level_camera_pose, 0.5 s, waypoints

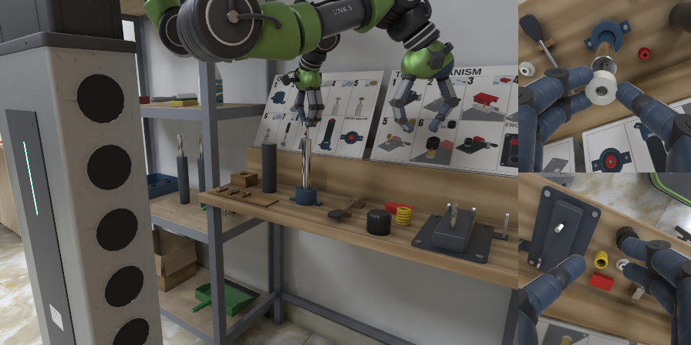R 315 73 659, 0 100 0, -99 0 15, 30, tips 0 -24 145, 12 23 147, -12 23 147. L 137 93 962, 1 100 -3, -39 3 92, 17, tips 0 17 145, 12 -18 146, -12 -16 146. Base. Camera 337, 0 24 97, 100 1 0
R579518415500600500401500515030t500500500i500500500m500500500 L534523490501600497461503592017t500500500i500500500m500500500 B500500500

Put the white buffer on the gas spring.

L534527490501600497461503592002t500491496i500509497m500507498
